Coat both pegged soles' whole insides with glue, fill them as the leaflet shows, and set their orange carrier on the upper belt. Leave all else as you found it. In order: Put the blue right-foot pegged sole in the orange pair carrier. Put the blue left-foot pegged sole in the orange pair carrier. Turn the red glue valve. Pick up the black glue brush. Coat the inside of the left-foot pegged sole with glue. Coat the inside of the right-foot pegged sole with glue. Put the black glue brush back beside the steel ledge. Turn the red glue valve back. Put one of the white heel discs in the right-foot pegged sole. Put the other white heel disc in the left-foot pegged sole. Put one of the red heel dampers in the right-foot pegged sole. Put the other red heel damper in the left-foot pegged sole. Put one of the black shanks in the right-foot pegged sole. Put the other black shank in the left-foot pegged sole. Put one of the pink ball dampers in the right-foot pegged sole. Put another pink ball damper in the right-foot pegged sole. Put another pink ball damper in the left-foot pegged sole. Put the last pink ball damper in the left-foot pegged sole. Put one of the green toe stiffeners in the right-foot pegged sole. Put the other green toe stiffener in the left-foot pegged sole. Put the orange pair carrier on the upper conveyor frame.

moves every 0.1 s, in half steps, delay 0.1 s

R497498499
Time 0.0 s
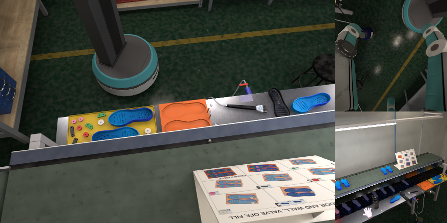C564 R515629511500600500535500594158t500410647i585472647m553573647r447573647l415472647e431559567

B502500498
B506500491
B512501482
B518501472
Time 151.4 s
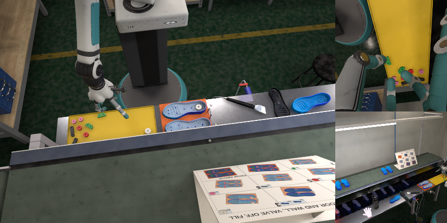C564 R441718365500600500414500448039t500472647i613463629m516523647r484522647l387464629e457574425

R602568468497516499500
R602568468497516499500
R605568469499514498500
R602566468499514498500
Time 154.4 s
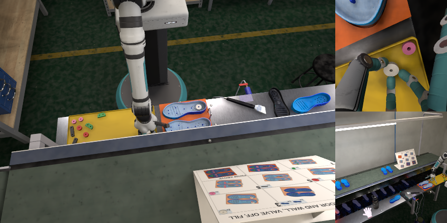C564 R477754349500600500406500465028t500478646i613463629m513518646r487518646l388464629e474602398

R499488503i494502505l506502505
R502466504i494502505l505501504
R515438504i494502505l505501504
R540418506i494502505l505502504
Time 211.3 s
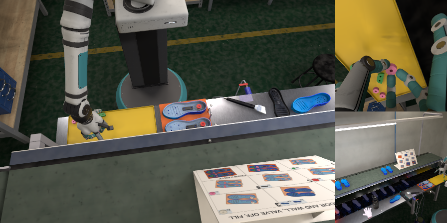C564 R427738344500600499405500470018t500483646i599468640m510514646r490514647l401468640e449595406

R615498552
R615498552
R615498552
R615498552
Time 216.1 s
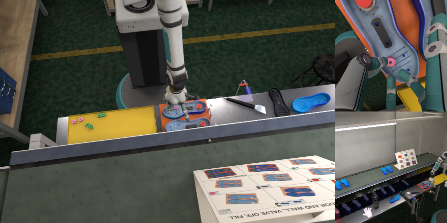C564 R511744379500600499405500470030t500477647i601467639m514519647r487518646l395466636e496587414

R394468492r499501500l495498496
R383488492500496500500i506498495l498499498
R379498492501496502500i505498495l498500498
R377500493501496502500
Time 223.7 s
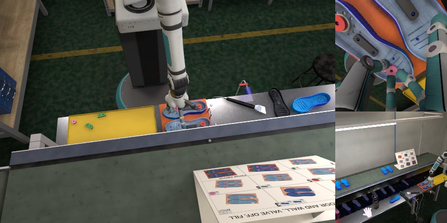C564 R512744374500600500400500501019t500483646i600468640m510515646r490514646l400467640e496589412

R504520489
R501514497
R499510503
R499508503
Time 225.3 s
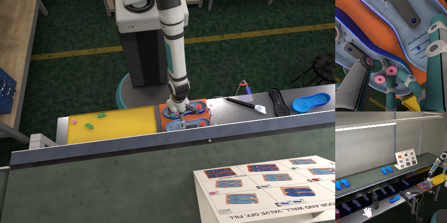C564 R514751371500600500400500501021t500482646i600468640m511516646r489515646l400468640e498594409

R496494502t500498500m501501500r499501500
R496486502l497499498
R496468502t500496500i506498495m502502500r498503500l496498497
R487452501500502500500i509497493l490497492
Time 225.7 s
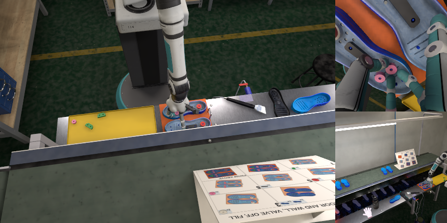C564 R513749371500600500400500501024t500480646i599468641m512517646r488516646l401468641e497592410

R453444497500514500500i507498495l493498495
R413450495500528500500t500499500i511496491m501501501r499501501l494498495
R386470493500538500500i508497493l491497492
R376488491500542500500i506498494l494498495
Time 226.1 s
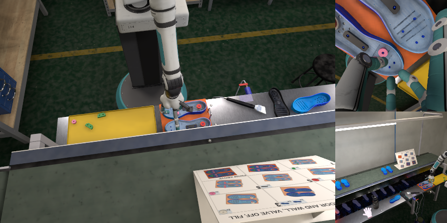C564 R501738370500600500401500515030t500477646i608465634m514519646r486519646l394466635e486584414

R373498490500544500500l495498495
R372500491501544502500i503499497
R372500491501542502500i502499498
R372498491499542503500
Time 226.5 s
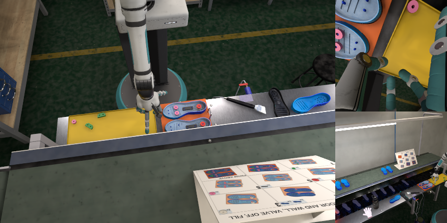C564 R474738368501600500411500546031t500477646i609464632m514519647r486519647l388463630e470584412

R372498491499544503500i504499496
R372500491501544502500
R372500491500542500500
R373498490498542501500
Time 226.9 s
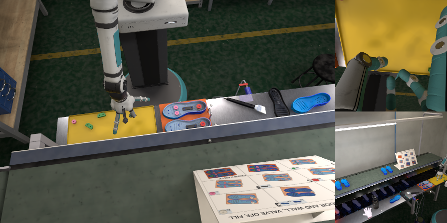C564 R446738365501600500430500572031t500477646i610464632m514519647r486519647l388463629e454586412

R374498492501544502500
R373500490501544502500
R373500490501544502500
R373498490499544503500
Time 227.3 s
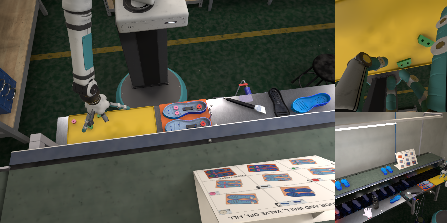C564 R422738363501600500453500589031t500477646i610464632m514519647r486519647l388463629e443589413

R374502492499542503500
R380508491501540502500
R405518493501530502500
R437524497499518503500
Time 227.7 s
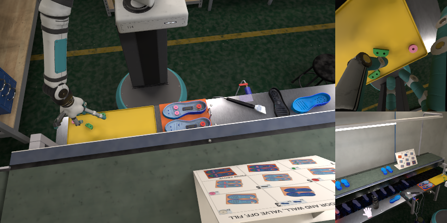C564 R392740361501600500487500599031t500477646i610464632m514519647r486519647l388463629e427599413

R471518499499508503500
hold
hold
hold
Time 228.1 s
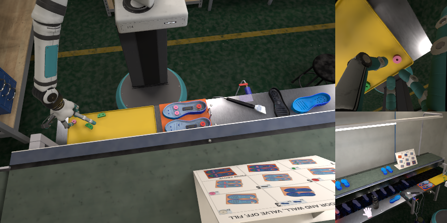C564 R386743360500600500492500600031t500477646i610464632m514519647r486519647l388463629e425602413

hold
hold
R503498503
R505498502
hold
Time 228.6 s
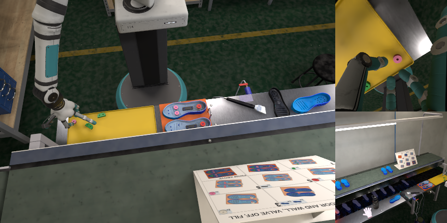C564 R387743360500600500492500600031t500477646i610464632m514519647r486519647l388463629e425602413

hold
hold
R492512508
R486530513
R484544514
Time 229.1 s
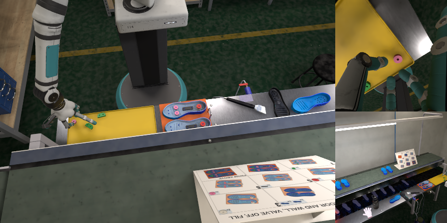C564 R386745361500600500492500600031t500477646i610464632m514519647r486519647l388463629e423604412

R487550510
R492538508
R498520505t500501500i503499497m498498500r502498500
R501506502t500505500m497496500r503496500
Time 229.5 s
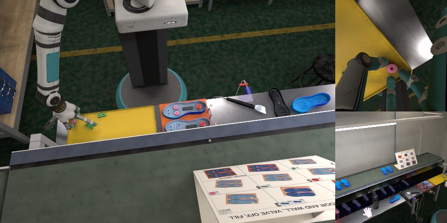C564 R383754363500600500492500600030t500477646i610464632m514519647r486519647l388463629e421610411

Rm497496500r503496500
Rt500505500m497496500r503496500
Rt500501499m499499499r501499499
Rt500504498i500500499m498497498r502497498l503501503
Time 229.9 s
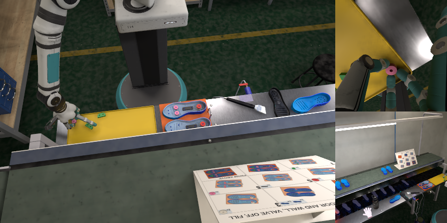C564 R383754363500600500492500600020t500482647i610464632m511515647r489515647l388463629e421610411

R503498501i498501502l505502504
R503476501i497501502l506502505
R509452500i498501502l506502505
R530426500500488500500
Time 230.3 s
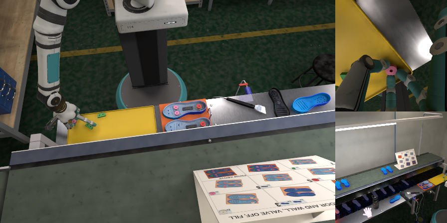C564 R383751362500600500492500600019t500483646i606466635m510514646r489514646l393465634e422606412

R560418498500474500500i496501503r502498499l505502504
R591440493500466500500i498500501l506502504
R613474490500464500500l506502504
R623494487501462497500i498501501
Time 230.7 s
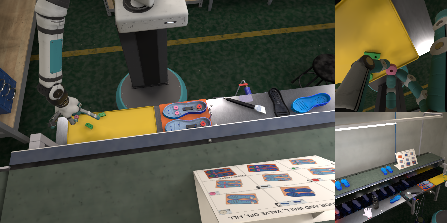C564 R395738361499600500476500597019t500483646i603466637m510514646r490514646l398467638e430595414

R623498487501462497500i496502503
R624498489500462500500i495502503
R624498489500462500500
R624498489499462498500
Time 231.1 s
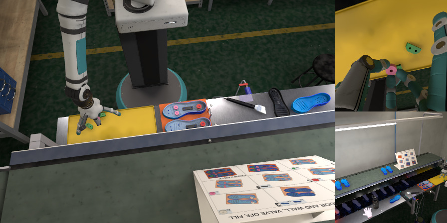C564 R425738358499600500447499585019t500483646i599468640m510514646r490514646l402468640e447590410

R622500490499462498500
R622498490499462498500
R623498487499462498500
R623498487499462498500
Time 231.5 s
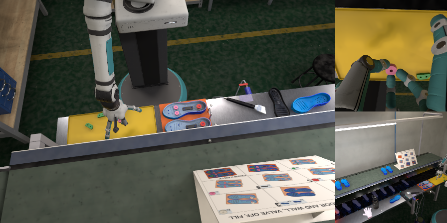C564 R449738356499600500427500569019t500483646i598468640m510514646r490514646l402468640e458588409

R622498490502462499500
R621498488502462499500
R623498487499462498500
R622498490499462498500
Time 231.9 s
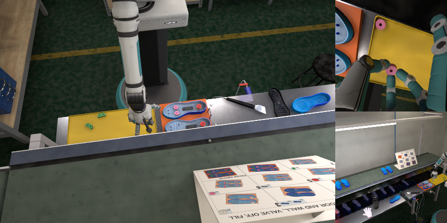C564 R479738353499600500409499542019t500483646i598468640m510514646r490514646l402468640e477589407

R621500488499462498500
R620506489499462498500
R615512489501462497500
R586524493501472497500
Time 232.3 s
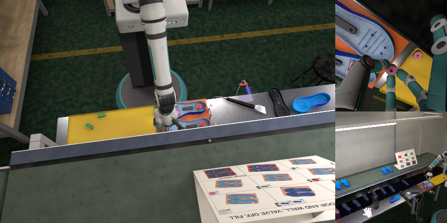C564 R502739351499600500402499518019t500483646i598468640m510514646r490514646l402468640e488592407

R552532495499484498500
R522522499
R504506500499498498500
hold
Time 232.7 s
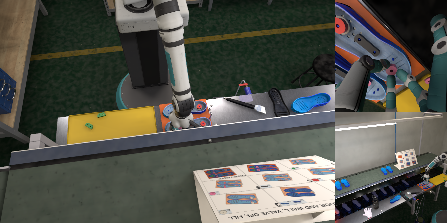C564 R516744349499600500400499503019t500483646i598468640m510514646r490514646l402468640e496598405

hold
hold
hold
R496498502
hold
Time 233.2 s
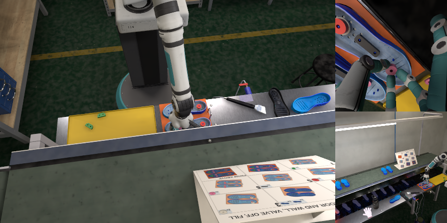C564 R516744349500600500400500503019t500483646i598468640m510514646r490514646l402468640e496598405

R496498502
R496498502
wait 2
R501508493
R503518488
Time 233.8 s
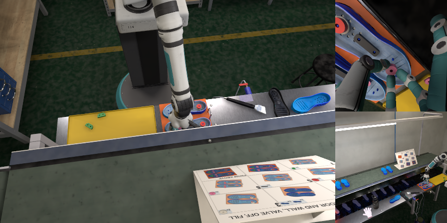C564 R516744349500600500400500503019t500483646i598468640m510514646r490514646l402468640e496599404

R503520492
R501514497
R498510501
R498508501
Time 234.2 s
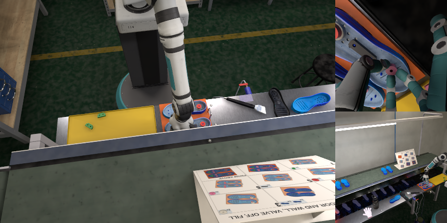C564 R517749347500600500400500503019t500483646i598468640m510514646r490514646l402468640e496603402

R498506501
R499506503
Rt500502499m498498499r502499499
Ri501499500l499500500
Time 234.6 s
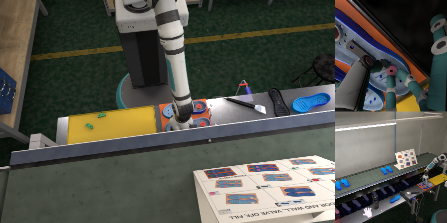C564 R517750347500600500400500503019t500483646i598468640m510514646r490514646l401468640e497604402

Ri502499499
hold
Rt500501499m499499499l500499500
R498500501t500501500m500499500r501500500l500500499
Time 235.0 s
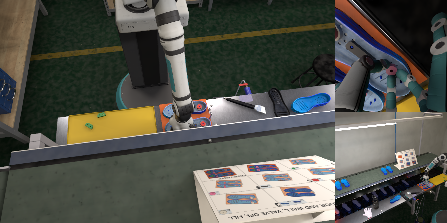C564 R517750347500600500400500503019t500483646i600467639m510514646r490514646l399468639e497604402

Rt500499500i499500500m500501500r500501500l501500500
Rm500501500r499501500
Rt500499500m500501500
Rt500499500m501501500r499501500
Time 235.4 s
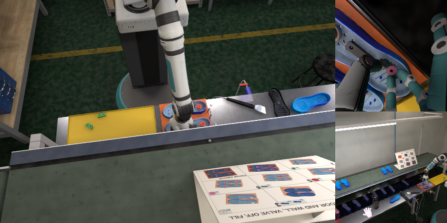C564 R517751347500600500400500503021t500481646i599468639m511515646r489515646l399468639e497604402

Rt500499500
R498494501l502501501
R496488502t500499500m501501500r499501500l502501502
R496472502t500498500m501502500r499502500l502501502
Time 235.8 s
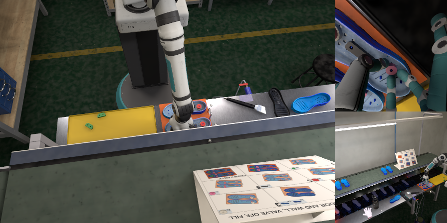C564 R517750347500600500400500503023t500480646i599468639m512516646r489516646l400468639e496603402

R489454505500498500500t500497500i504499498m501502500r498502500l497499498
R462444512503492503500i507498496m501502500l492497494
R430448524509488505500i508498494m501501500r499501500l490496492
R407466532514484507500i508498493m501501500r499501500l491496493
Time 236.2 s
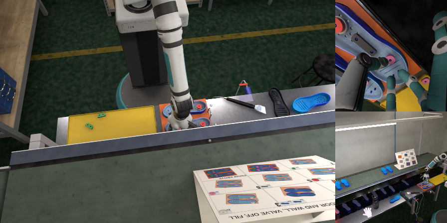C564 R511741349499600502400499499028t500478646i605466636m513518646r487518646l396467636e492595406

R395486535515480509500t500499500i507498494l494498495
R392498537517480508500l496499497
R392500537517480508500
R392510537517480508500
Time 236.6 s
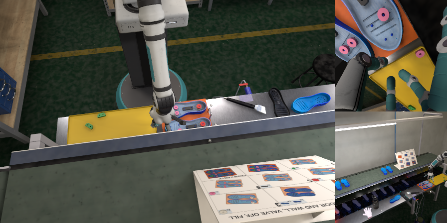C564 R492738356493599511401495486030t500477646i612464630m513519646r486519646l388464630e484592406

R399524533517482508500l499499499
R426536526513486505500
R458540514506492504500
R481536506502496504500
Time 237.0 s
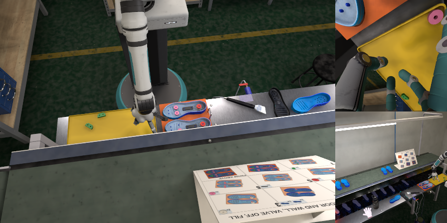C564 R471743362487597521404493473031t500477646i612464629m514519646r486519646l388463630e475595403

R495528502501498502500
R499516503
R499508503
hold
